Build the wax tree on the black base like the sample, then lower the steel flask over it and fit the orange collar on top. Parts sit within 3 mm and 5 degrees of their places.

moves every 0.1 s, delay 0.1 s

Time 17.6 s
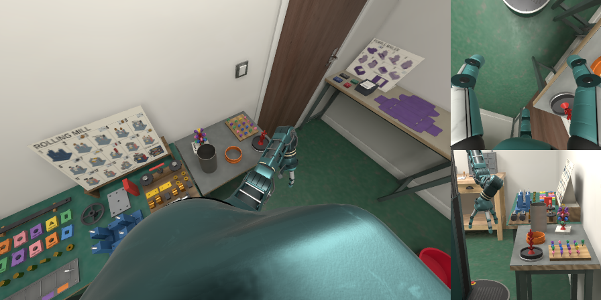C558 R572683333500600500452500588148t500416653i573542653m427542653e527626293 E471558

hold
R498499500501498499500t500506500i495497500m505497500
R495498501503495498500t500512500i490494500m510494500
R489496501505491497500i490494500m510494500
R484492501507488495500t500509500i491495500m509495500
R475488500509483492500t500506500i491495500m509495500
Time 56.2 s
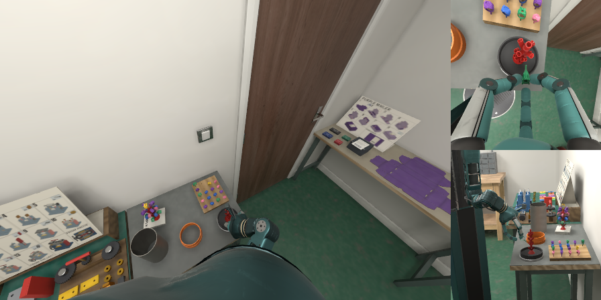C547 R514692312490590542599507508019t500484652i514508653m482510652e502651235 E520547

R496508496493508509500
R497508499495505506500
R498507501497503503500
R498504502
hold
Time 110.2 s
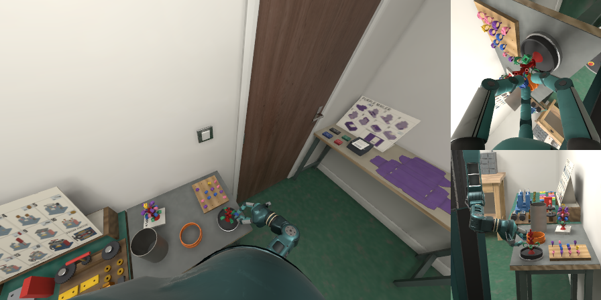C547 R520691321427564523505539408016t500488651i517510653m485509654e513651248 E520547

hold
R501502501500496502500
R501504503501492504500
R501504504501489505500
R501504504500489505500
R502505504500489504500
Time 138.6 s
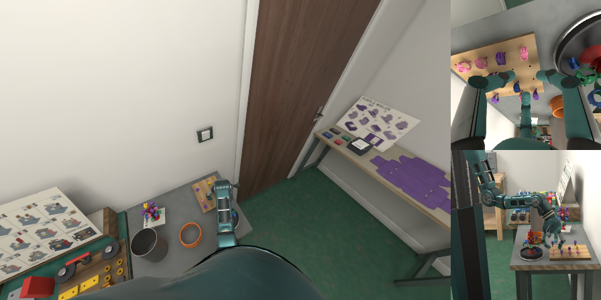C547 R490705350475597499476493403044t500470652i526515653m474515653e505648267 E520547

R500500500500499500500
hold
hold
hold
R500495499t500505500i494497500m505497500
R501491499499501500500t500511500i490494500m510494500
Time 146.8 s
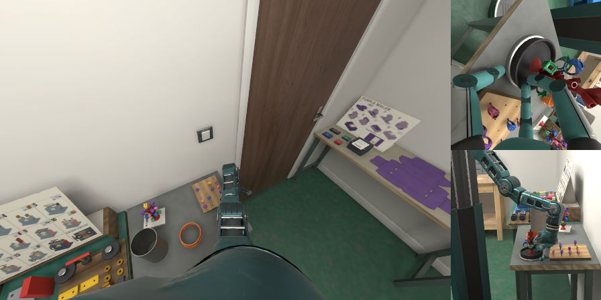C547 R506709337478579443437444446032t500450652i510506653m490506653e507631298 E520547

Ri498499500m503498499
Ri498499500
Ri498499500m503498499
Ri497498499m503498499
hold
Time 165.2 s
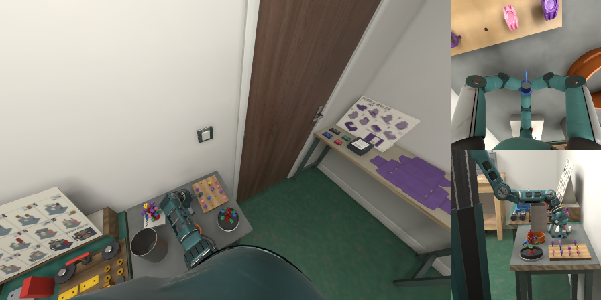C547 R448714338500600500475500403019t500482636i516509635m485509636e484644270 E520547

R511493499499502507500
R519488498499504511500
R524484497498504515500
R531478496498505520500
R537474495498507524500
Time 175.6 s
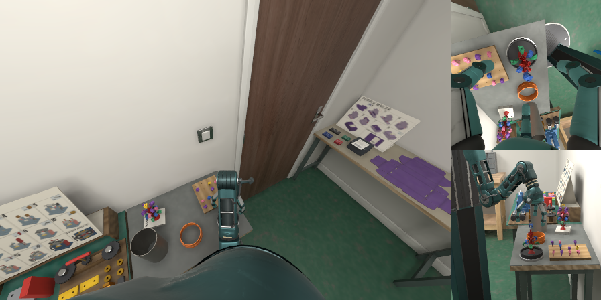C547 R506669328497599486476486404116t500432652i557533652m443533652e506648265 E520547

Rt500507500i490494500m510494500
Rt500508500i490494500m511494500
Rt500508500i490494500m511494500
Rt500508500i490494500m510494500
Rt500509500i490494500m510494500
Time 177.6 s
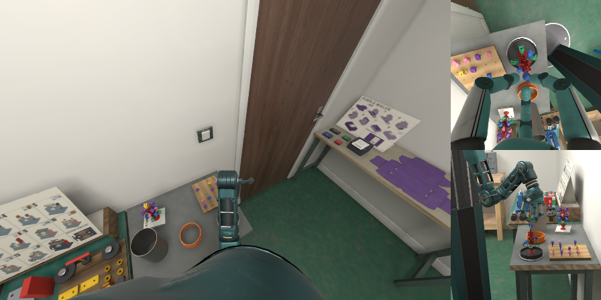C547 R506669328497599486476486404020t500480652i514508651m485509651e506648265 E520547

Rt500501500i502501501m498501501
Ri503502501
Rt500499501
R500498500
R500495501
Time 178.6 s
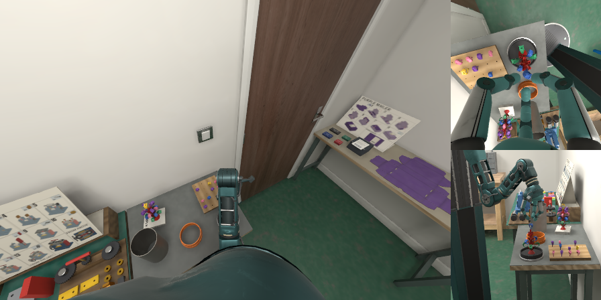C547 R507667328497599487476486404023t500480652i517510652m483510652e506648267 E520547

R499507499
R500506499
hold
R500501500
hold
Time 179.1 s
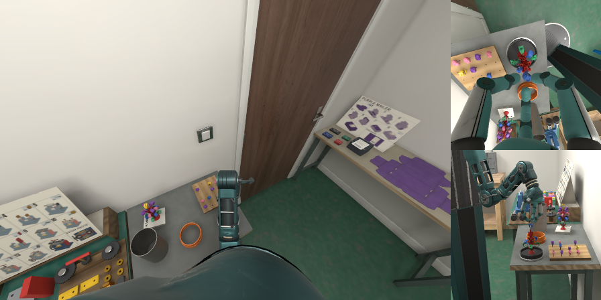C547 R506669328497599486476486404023t500480652i517510652m483510652e506648265 E520547

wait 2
R498502500500502498500
R497505499500503495500
R496508499500504493500
R497509499500504492500
R498509499
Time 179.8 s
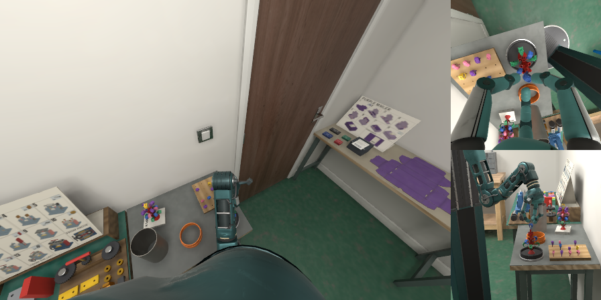C547 R506671328502599486472488405023t500480652i517510652m483510652e504649264 E520547

R500510498500501498500
R501509498
R501506499
R501503500
hold
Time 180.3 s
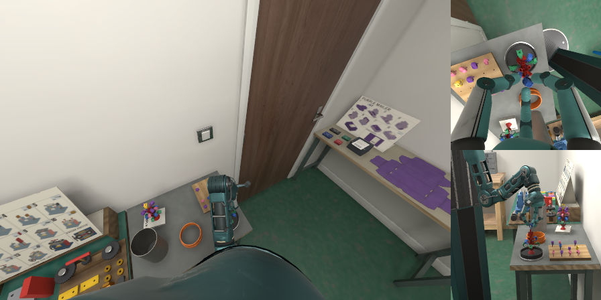C547 R505675327506599486469489406023t500480652i517510652m483510652e504649261 E520547

hold
hold
Ri497499500m503499500
hold
hold
Ri497499500m503499500
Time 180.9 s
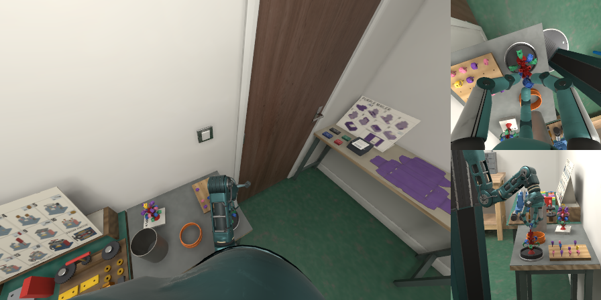C547 R506676327506599486469489406021t500480652i516509652m485509652e504649261 E520547

Ri497498500
Rm502499500
Ri497498500m503498500
hold
Ri497498499
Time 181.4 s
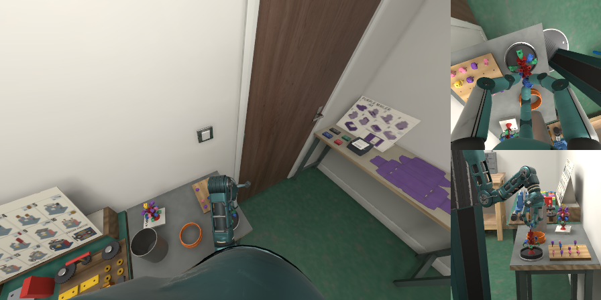C547 R506676327506599486469489406018t500480652i513508653m486508653e504649261 E520547

Ri496498499m504498499
Ri495497498
Rm505497497
hold
R501500500500500502500
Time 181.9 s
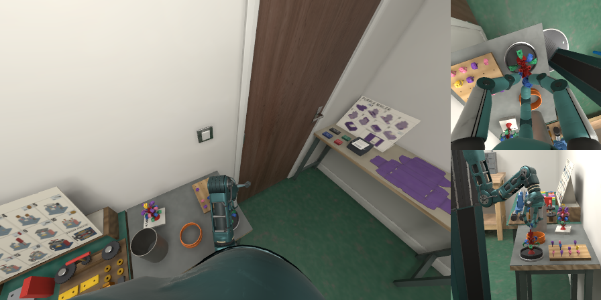C547 R506675327506599486469489406016t500480652i513507653m487507653e504649261 E520547

R502500500500500504500
R502500500500500505500
R502500500500500505500
R502500499500500505500
R502500499500500505500
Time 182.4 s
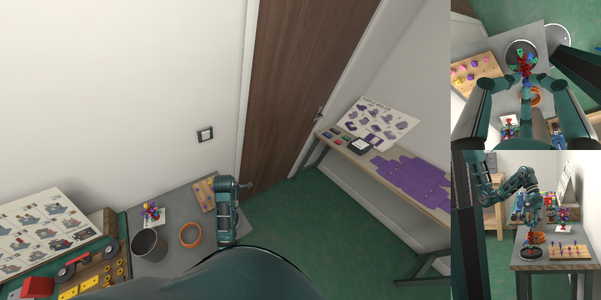C547 R506675327499599486470487406016t500480652i513507653m487507653e505649261 E520547

R502499500
R501497501
R500494501
R500492500
R500488500
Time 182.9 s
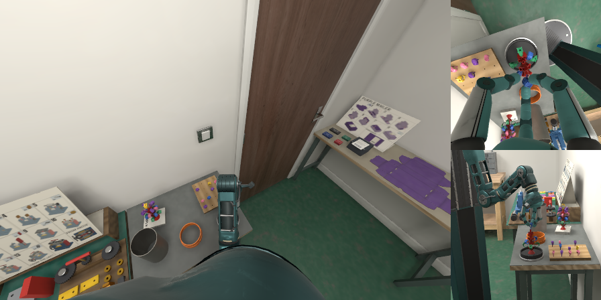C547 R507674327496599486470486406016t500480652i513507653m487507653e506649262 E520547

R500484500
R500487502498500501500
R501494504494500502500
R503504508489500503500
R504512512485500504500
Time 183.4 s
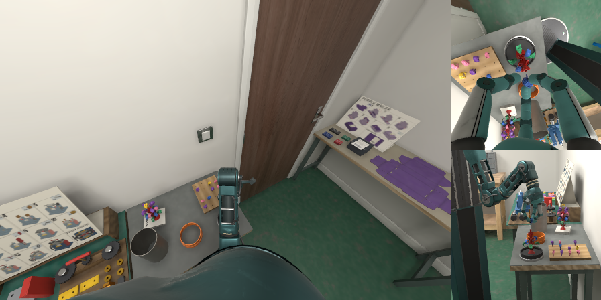C547 R507669328494598481470480407016t500480652i513507653m487507653e506648268 E520547

R506521518481500505500
R507527521478500506500
R506527520478500507500
R505524516480500506500
R504522514481500505500
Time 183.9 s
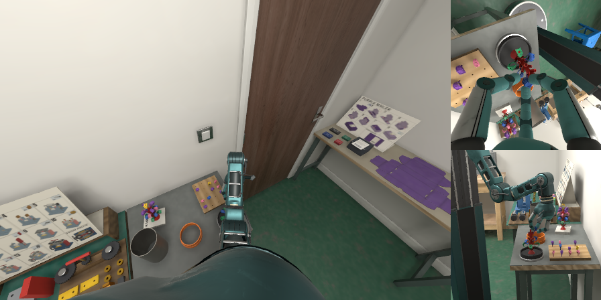C547 R509680336485584448474446420016t500480652i513507653m487507653e509640286 E520547

R503520511484500505500
R502517508487501505500
R503517506489501504500
R502515502491501503500
R500512496495501502500
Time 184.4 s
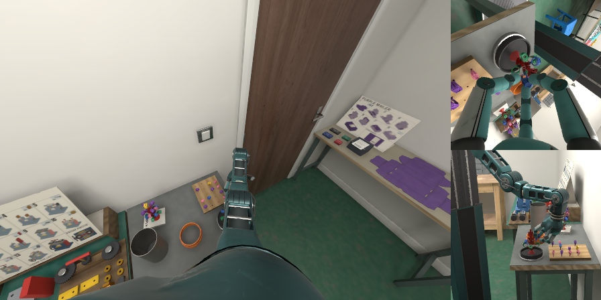C547 R511688340478566428479425437016t500480652i513507653m487507653e513624305 E520547

R499509494498501501500
R499505496
hold
hold
hold
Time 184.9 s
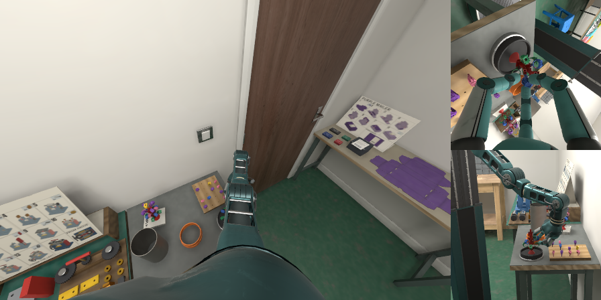C547 R511691339476563426480423440016t500480652i513507653m487507653e514620309 E520547

hold
R498505498498499498500
R497508495497499496500
R497508494498499496500
R498507496
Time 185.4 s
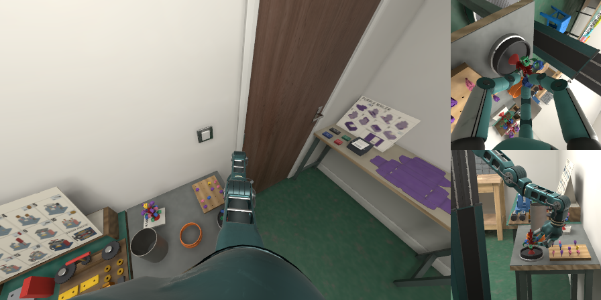C547 R510693337479562424478422442016t500480652i513507653m487507653e513618310 E520547

R499506496
R500504497
hold
hold
hold
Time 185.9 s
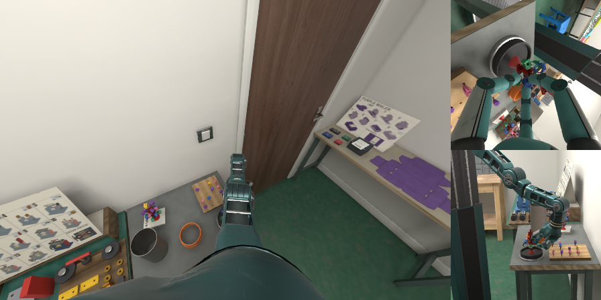C547 R509695336480562424477422442016t500480652i513507653m487507653e512620309 E520547

R499502498
R499504497
R499505496
R499503497
hold
hold
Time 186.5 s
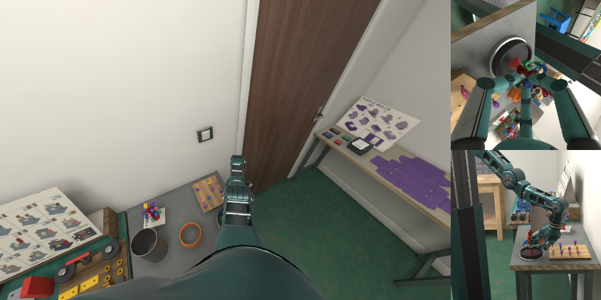C547 R509697335480562425477422442016t500480652i513507653m488507652e512621308 E520547

hold
Ri498499499m502499499
Ri499500500m501500500
Rt500499500i501500500m499500500
Rt500498500i501501500m498501500
Rt500497500i502501500m498501500
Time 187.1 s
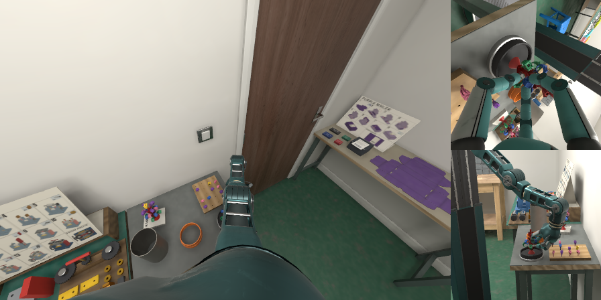C547 R509697335480562424477422442017t500480652i514508654m487508653e512622307 E520547

Rt500496500i503501500m497501500
Rt500498500
Rt500501500i505503499m496502500
Ri503502499
Rt500502500
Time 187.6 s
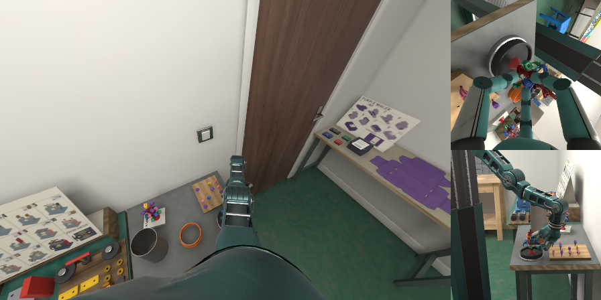C547 R509697335480562424477422442025t500476652i517510653m484509653e512622307 E520547

hold
R501499502
R501497504
R502495506
R501494508
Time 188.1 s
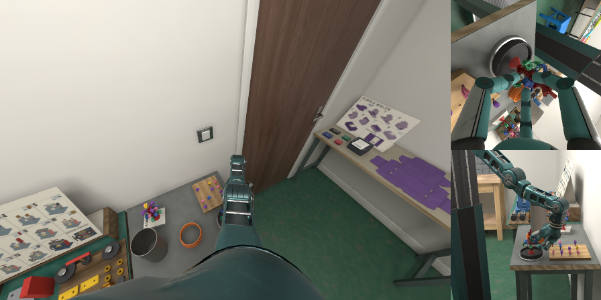C547 R509696336480562424477422442027t500478652i519511653m481511653e512620308 E520547

R501494510501501499500
R496496512503504496500
R490501512506508493500
R482504512510511490500
R476504512515513487500
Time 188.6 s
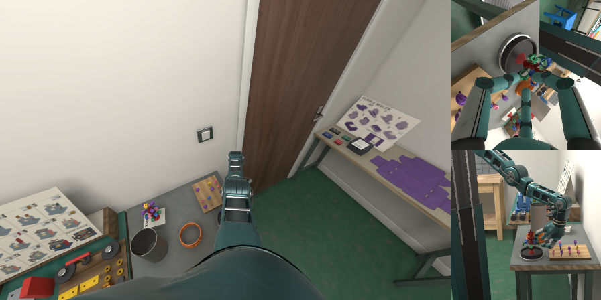C547 R507695341479568430468427439027t500478652i519511653m481511653e511617311 E520547

R470503512519515485500
R464503513523518483500
R461503514526519482500
R462502512527518483500
R467502510525516485500
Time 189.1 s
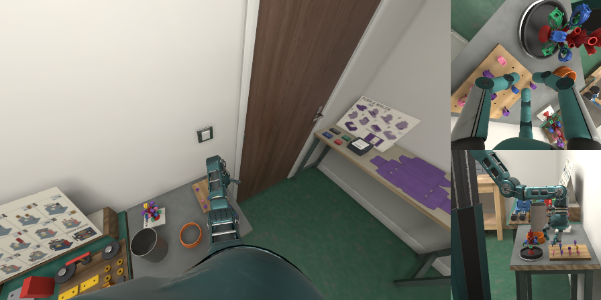C547 R490698349487593467433467434027t500478652i519511653m481511653e499634293 E520547

R475502507520513488500
R481502506516511491500
R487503505513508493500
R491505503510505495500
R496508501
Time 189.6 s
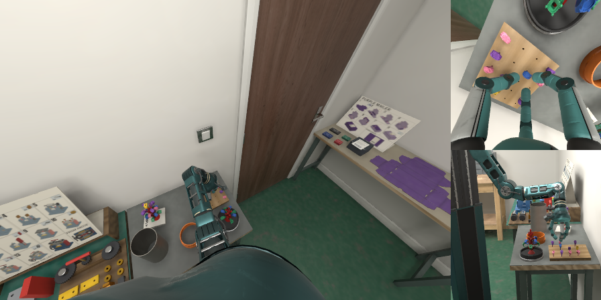C547 R480699353502600501417502444027t500478652i519511653m481511653e490640282 E520547

R499508500
hold
hold
hold
hold
hold
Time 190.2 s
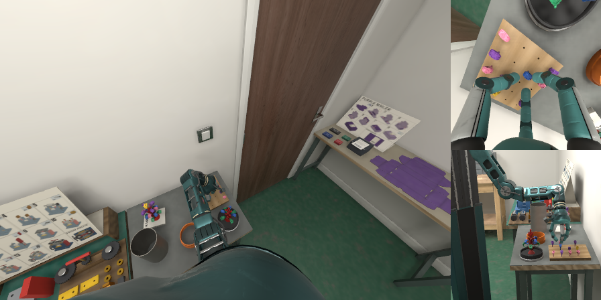C547 R479701353502600502417503444027t500478652i519511653m481511653e489640282 E520547

R501505500500502500500t500501500i498499499m502499499
R502509500500503499500t500505498i494496497m507496497
R502512500500503499500t500501499i498499499m502499499
R500513500t500504499i495497498m505497498
R500512500t500505498i493496497m507496497
R500508500t500507498i491495496m509495496
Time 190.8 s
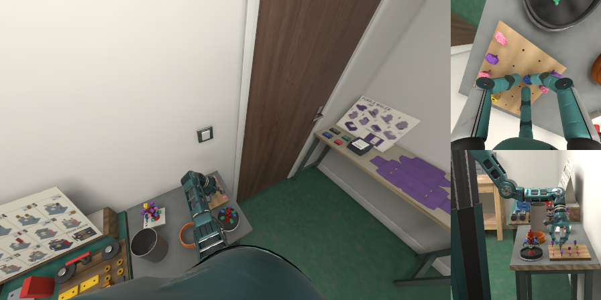C547 R480707353503600501415504447018t500482651i515508651m486508651e489639283 E520547

Rt500497501i504502502m496503502
R501502500i506503503m493504503
Rt500494503i507504504m492504504
Ri504502502m496502502
R500500500i501500500m499500500
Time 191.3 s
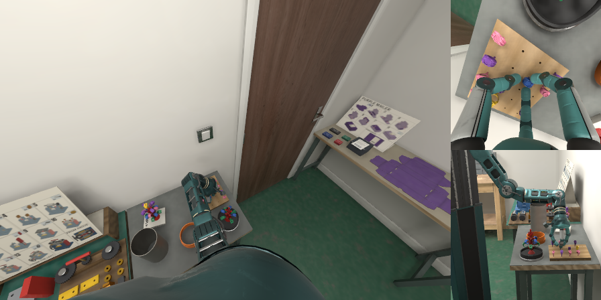C547 R480708354503600502415504447023t500481652i517510652m483510652e489639284 E520547

Ri497498500m503498500
Ri497499500
hold
Ri497498500m503498500
Ri497498499m504498499
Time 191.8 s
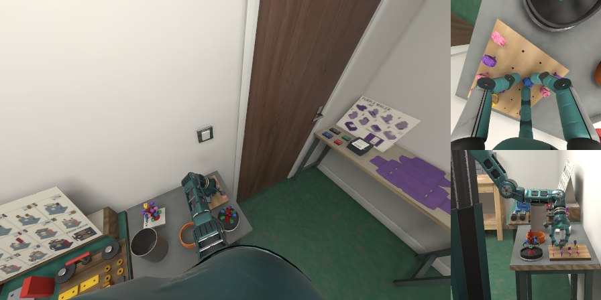C547 R480708353503600502415504447022t500480653i516509653m484509653e489639284 E520547

Ri497498499
hold
Ri497498500m503498499
Rm504497499
hold
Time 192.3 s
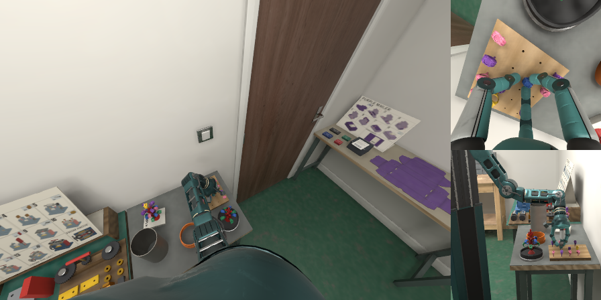C547 R480708353503600502415504447018t500480653i514508653m486508653e489639284 E520547

Ri496498499m505497498
Ri495497498
Rm504498498
hold
hold
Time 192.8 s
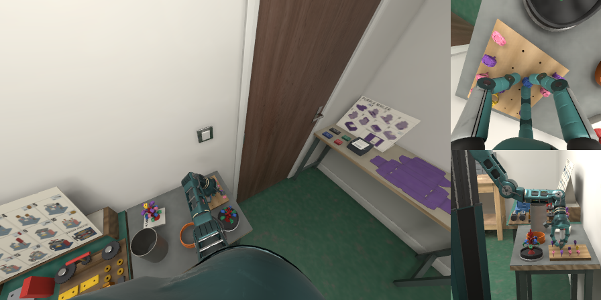C547 R480708353503600502415504447017t500480653i513508654m487507653e489639284 E520547

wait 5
R500499500
R500497500
R500494500
R500492500
R500487500
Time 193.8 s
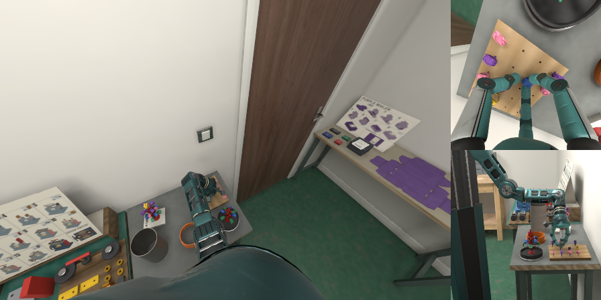C547 R480707353503600502415504447017t500480653i513508654m487507653e489639283 E520547

R500484499500501501500
R500485498501505503500
R501490495502509505500
R501493493504514507500
R502496491504517509500
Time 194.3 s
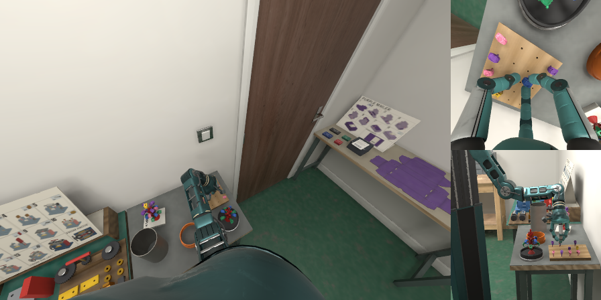C547 R480700352499600504411500455017t500480653i513508654m487507653e491641280 E520547

R502497489505522512500
R503496487506525513500
R504495484506529515500
R505494482507532516500
R506493480507533516500
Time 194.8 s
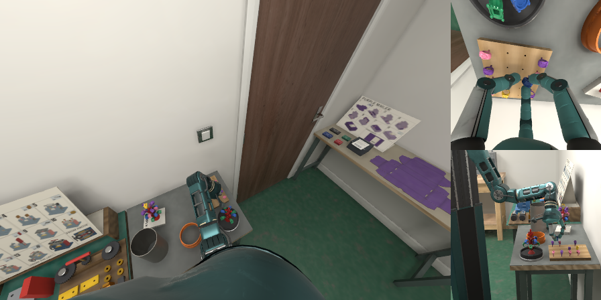C547 R481698347483597517402484490017t500480653i513508654m487507653e495645273 E520547

R506492478507533515500
R506492475508533515500
R507493473508534515500
R509494471508534514500
R511495471507535513500
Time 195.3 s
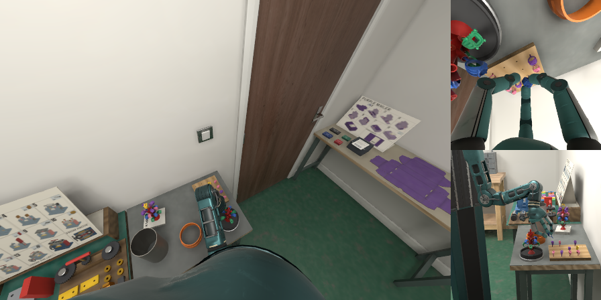C547 R483694336475586543420456541017t500480653i513508654m487507653e502650256 E520547

R513496470505535512500
R514496470504536512500
R516496472503536511500
R517497474502536510500
R517498478501534508500
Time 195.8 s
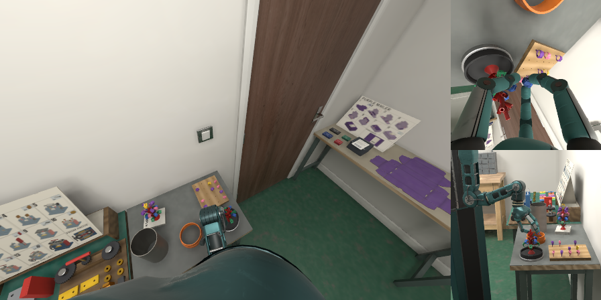C547 R490691321491577563468438572017t500480653i513508654m487507653e508651236 E520547

R517499482500531507500
R515500487500526506500
R513500491499522505500
R510500495499516503500
R507500497499511502500
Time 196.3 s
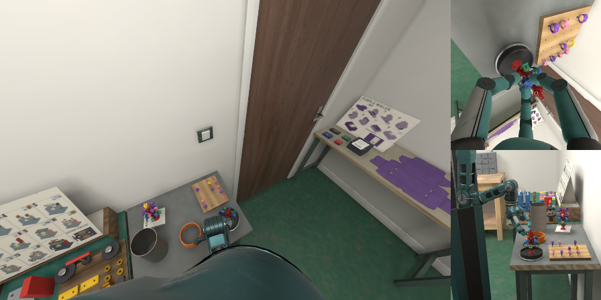C547 R499691312514577562515437576017t500480653i513508654m487507653e510650228 E520547

R504500498500506501500
hold
hold
hold
hold
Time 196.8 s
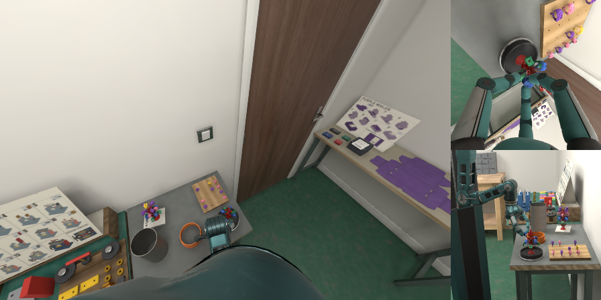C547 R501690311519578559524437574017t500480653i513508654m487507653e510650228 E520547

R501504502500495499500
R502508503499492499500
R503508504499493499500
R502506504
R501505504
